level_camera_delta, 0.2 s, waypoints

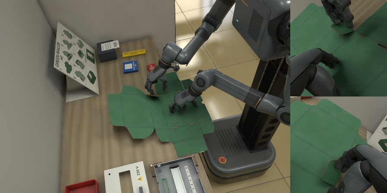R -42 909 812, 9 99 -14, -98 6 -19, 47, tips 17 15 124, 26 77 125, 6 79 124, -13 41 67. L 83 951 716, 11 99 0, 99 -11 4, 96, tips 17 13 122, 29 -106 123, 6 -107 125, -13 -40 67. Base. Camera 1776, -9 76 64, 99 12 0

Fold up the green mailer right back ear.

R486522484500500500501t500500500i500501500m500500500r500500500 L503511500501501495500t500499500i500500500m500502502r500500500 B500500500
